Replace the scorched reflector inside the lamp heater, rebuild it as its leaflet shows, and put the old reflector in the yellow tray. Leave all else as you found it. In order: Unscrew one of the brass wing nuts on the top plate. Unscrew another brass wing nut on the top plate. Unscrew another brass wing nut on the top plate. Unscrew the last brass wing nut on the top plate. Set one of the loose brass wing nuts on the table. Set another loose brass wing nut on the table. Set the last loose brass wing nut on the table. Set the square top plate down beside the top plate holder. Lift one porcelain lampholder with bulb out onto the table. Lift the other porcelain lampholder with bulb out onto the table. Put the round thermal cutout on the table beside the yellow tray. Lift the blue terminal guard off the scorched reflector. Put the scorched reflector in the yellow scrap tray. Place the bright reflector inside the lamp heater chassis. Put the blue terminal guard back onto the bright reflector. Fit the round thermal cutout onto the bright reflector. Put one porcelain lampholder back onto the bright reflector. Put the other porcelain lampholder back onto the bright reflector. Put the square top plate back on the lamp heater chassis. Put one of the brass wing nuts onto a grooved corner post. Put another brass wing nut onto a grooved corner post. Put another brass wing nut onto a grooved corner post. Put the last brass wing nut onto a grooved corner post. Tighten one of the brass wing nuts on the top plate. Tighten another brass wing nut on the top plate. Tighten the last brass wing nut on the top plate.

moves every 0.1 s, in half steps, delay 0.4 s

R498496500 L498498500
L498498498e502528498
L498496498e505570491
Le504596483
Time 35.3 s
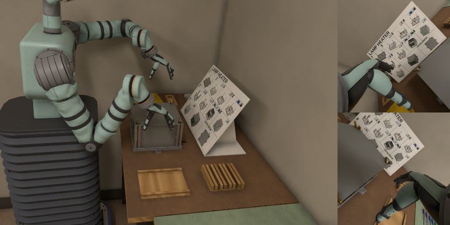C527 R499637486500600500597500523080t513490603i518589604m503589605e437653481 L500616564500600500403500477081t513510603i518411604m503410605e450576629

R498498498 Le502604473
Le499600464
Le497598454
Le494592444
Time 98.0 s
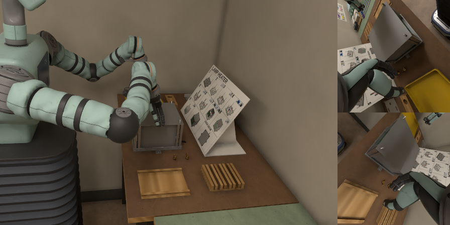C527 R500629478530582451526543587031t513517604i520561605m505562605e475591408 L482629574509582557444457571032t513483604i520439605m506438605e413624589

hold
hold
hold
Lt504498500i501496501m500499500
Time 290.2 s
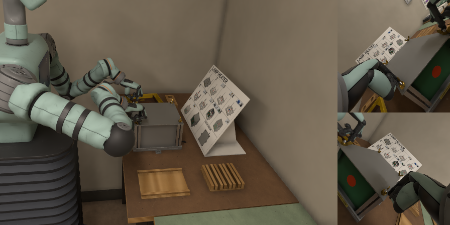C527 R481640498523596517589472537000t518537568i515541605m505536563e473604410 L474640547526596493404526501000t518463567i515460604m505463562e386647576

Li499497500
hold
hold
R493496497
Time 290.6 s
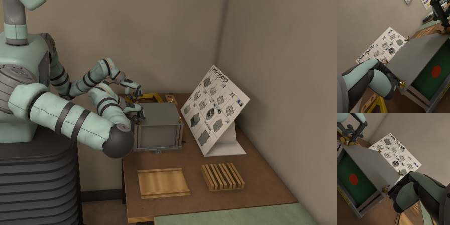C527 R479640497523596517589472537000t518537568i515541605m505536563e472605410 L474640547526596493404526501000t518463567i515460604m505463562e386647576

R486496496 Li499496500
Li499496501
R495498498 Li499495501
R496498498 Li499495501
Li499495501
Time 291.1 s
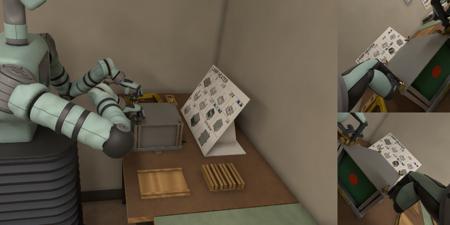C527 R479640497523596517589472536000t518537568i515541605m505536563e472605410 L474640547526596493404526501000t518463567i514460604m505463562e386647576

Li499494501
Li499494501
R497496497 Li499494501
R494496499 Li499494501
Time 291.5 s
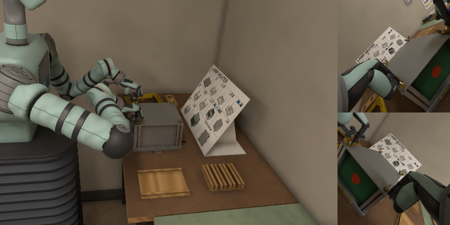C527 R477640497523596517589472537000t518537568i515541605m505536563e472606410 L474640547526596493404526501000t518463567i514459605m505463562e386647576

R490498502 Li499494501
R491498500 Li499494501
R494498499 Li499494501
Li499494501
Li499494501
Li499494501
